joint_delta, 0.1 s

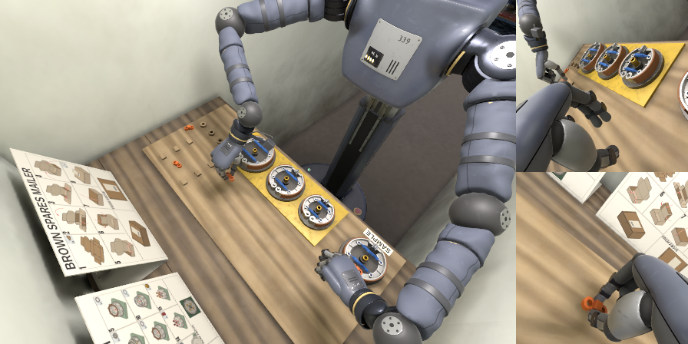R joints 73 39 -101 101 33 -60 81, 566 -144 104, 0 -1 -100, 100 2 0, 2, tips 16 34 124, 16 57 126, 6 45 63, -10 43 56, -22 42 51. L joints 55 33 -41 46 98 -103 -113, 565 272 144, 1 -24 -97, 44 87 -21, 31, tips 15 -24 124, 24 -70 125, 7 -70 126, -10 -40 66, -22 -39 60. Torso joints 785. Base. Camera 806 239 800, -39 -40 -83, -75 66 3

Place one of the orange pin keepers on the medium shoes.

R481462504549467424559498t501510497i502491496m500500500r500500500l500500500 L500500500500500500500499t500500500i500501500m500500500r500500499l500500500 B500500500
